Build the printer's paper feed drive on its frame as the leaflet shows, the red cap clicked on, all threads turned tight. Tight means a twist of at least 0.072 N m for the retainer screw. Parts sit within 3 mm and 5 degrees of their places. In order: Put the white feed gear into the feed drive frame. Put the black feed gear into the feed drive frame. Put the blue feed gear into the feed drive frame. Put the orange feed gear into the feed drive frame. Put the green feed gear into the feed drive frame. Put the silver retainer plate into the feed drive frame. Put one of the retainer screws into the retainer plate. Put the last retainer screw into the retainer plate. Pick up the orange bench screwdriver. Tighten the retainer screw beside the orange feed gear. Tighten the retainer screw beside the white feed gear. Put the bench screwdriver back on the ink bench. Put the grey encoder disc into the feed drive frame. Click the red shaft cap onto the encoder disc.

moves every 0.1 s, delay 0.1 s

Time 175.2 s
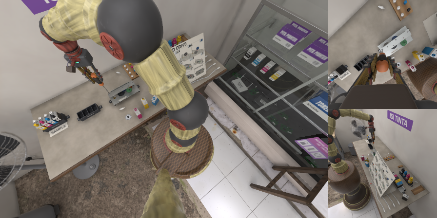C567 R402638356500600500597500524031e482535301

R498500500499438499500
R499501500500439499500
R499501500500439500500
R499501500500438500500
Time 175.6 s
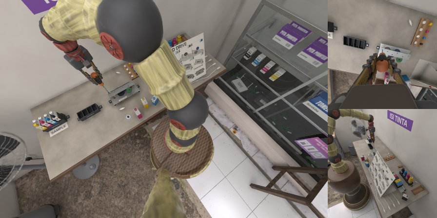C567 R402638355500600500545500589031e482535301

R498500500500438499500
R498501500500439499500
R498501500500439499500
R498501500500438500500
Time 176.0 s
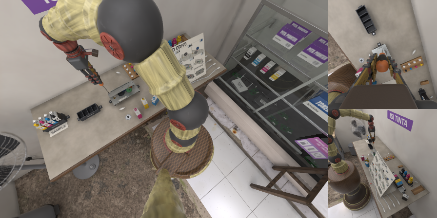C567 R402638356500600500460500592031e481535301

R498501500499438500500
R499501500499439499500
R499501500500443499500
R498504500500462500500
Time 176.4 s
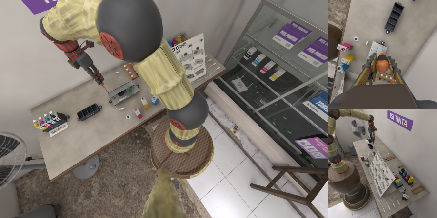C567 R402639356500600500405500530031e481535301

R498507500500488500500
R498507500500522500500
R499504500500547500500
R498503500500560500500
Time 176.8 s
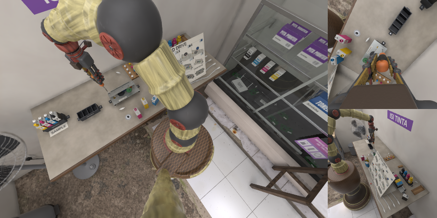C567 R402640356500600500412500547031e481536302

R498503500500562500500
R498503500500563500500
R498503500501563500500
R498503500501563500500
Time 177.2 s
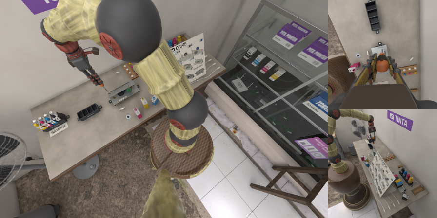C567 R402640356500600500479500598031e481536302

R499503500501562500500
R499503500501563501500
R499503500501563501500
R498503500501563500500
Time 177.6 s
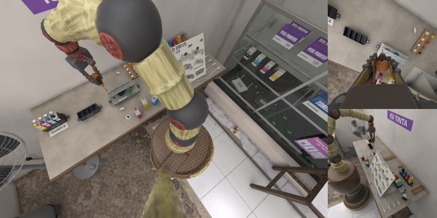C567 R402640356500600500562500579031e481536302

R498503500500563500500
R498503500500563500500
R499503500501563500500
R499503500501563500500
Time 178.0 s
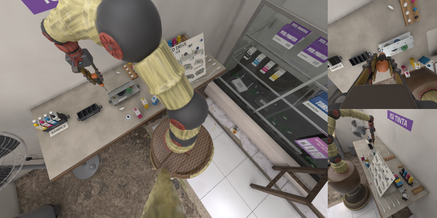C567 R402640356500600500600500503031e481536302

R499503500501563500500
R499503500501563500500
R498503500501562500500
R498503500501562500500
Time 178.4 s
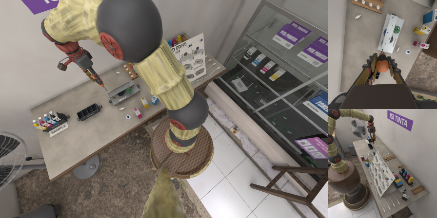C567 R402640356500600500566500425031e481536302

R498503500500563500500
R499503500500563500500
R499503500500559500500
R499503499500539500500
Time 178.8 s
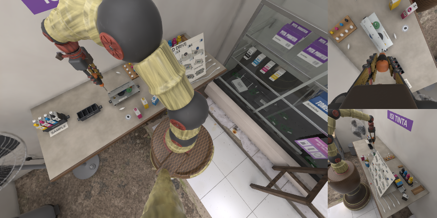C567 R402640356499600500487500401031e481536302

hold
R498503499500503499500
R498503500500501499500
hold
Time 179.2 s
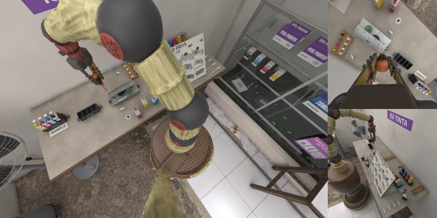C567 R402640356500600500473500404031e481536302

hold
R499499500500499500500
R499496500500495500500
R498496500500475499500
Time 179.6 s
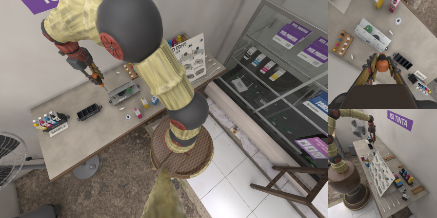C567 R402639355499600500476500403031e482535301

R498498499500453499500
R498500499500441499500
R499500500500439500500
R499501500499439500500
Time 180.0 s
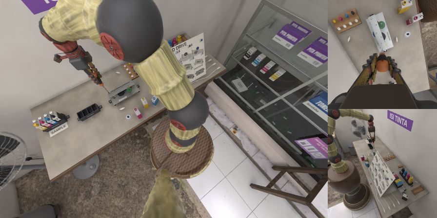C567 R402638355500600500548500412031e482535301

R498501500499438500500
R498501501500438499500
R498501501500439499500
R498501500500439499500
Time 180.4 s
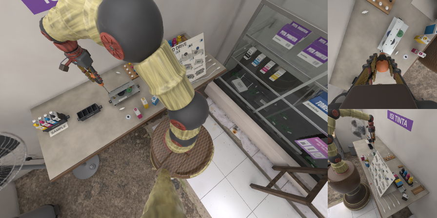C567 R402638356500600500595500470031e481535301

R498501500500438500500
R499500500500438500500
R499500500500439500500
R498501500500439499500
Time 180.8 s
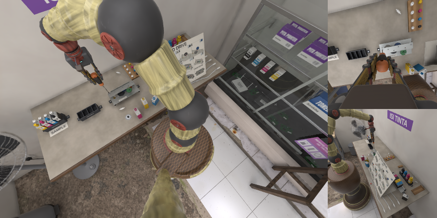C567 R402638356500600500578500562031e482535301

R498501500500438499500
R498501500500438499500
R499501500499439499500
R499501500500439499500
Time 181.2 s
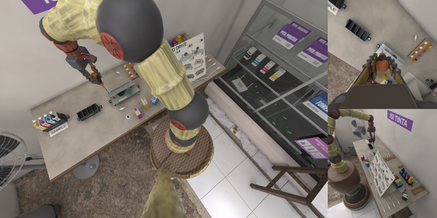C567 R402638356500600500503500600031e481535301

R498501500500438500500
R498500500500438500500
R498501500500438500500
R498501500500439499500
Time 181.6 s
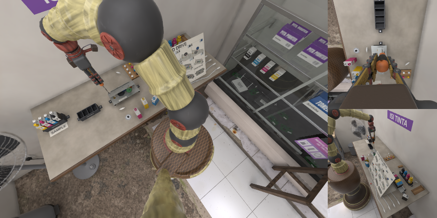C567 R402638356500600500425500566031e482535301

R499501500500443499500
R498504500500463500500
R498507500500488500500
R499507500500521500500
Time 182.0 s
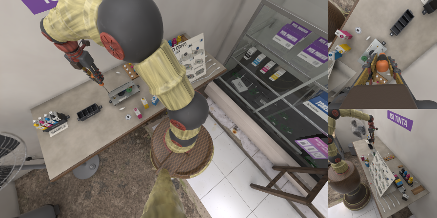C567 R402640356500600500402500519031e481536302

R498504500500546500500
R498503500500560500500
R498503500500563500500
R498503500500563500500
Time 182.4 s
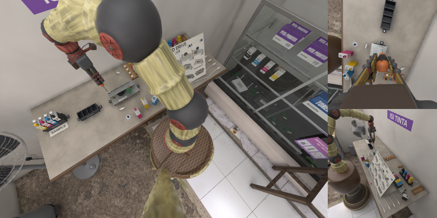C567 R402640356500600500440500580031e481536302

R498503500500563501500
R498503500501563501500
R498503500501563501500
R498503500501562500500
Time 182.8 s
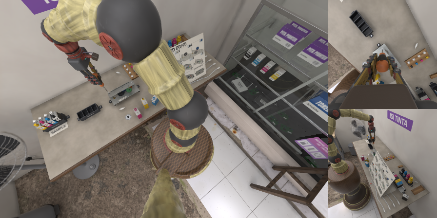C567 R402640356500600500523500597031e481536302

R498503500500562500500
R499503500501563501500
R499503500501563501500
R499503500501563500500
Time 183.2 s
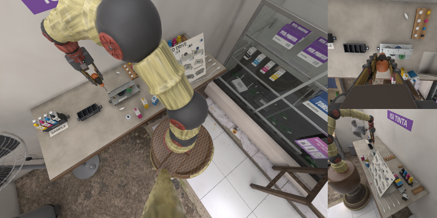C567 R402640356500600500589500545031e481536302

R498503500501563500500
R498503500501563500500
R499503500501563500500
R499503500501563500500
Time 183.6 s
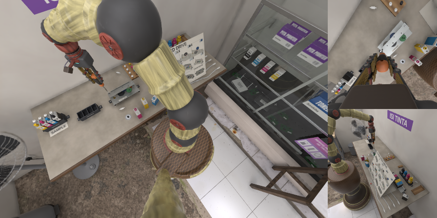C567 R402640356500600500592500460031e481536302

R499503500501563500500
R499503500501563500500
R499503500500563500500
R498503500500562500500
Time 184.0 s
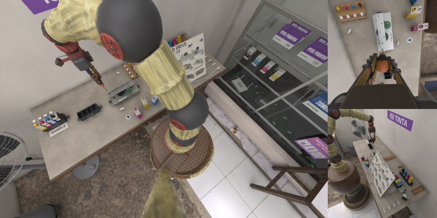C567 R402640356499600500528500404031e481536302

R498503500500558500500
R498503499500539499500
hold
hold
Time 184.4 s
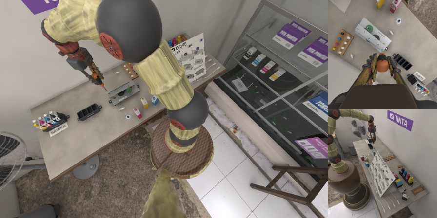C567 R402640355500600500474500404031e481536302

R499503500500501500500
hold
hold
R498499500500499499500
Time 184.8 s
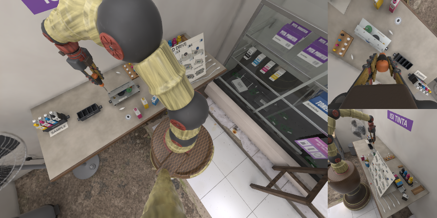C567 R402640356500600500473500404031e481536302

R498496500500494499500
R499496500500475500500
R499498499500453500500
R499500499500441500500
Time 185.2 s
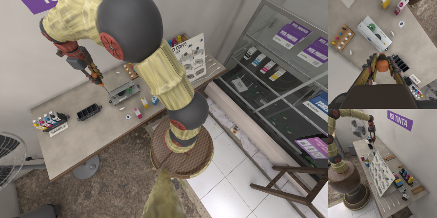C567 R402639355500600500507500400031e482535301

R498501500500439499500
R498501501500439499500
R498501501499439499500
R498500500499439500500
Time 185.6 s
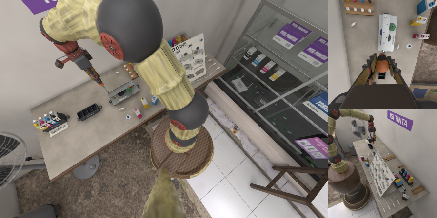C567 R402639356500600500581500441031e481536301

R499501500500438500500
R499500500500438500500
R499501499500438499500
R498501500500439499500
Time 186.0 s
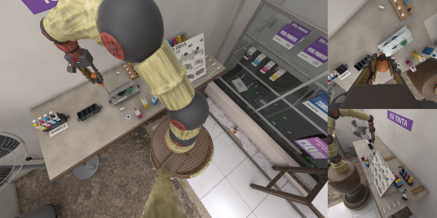C567 R402639355500600500597500524031e482535301

R498501500500439499500
R498501500500439500500
R498501500500438500500
R499501500500438499500
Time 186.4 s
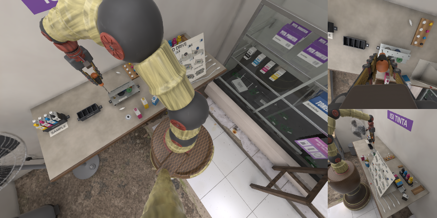C567 R402639355500600500545500590031e482535301

R498500500500438499500
R498500500500439499500
R498501500499439500500
R499501500499438500500
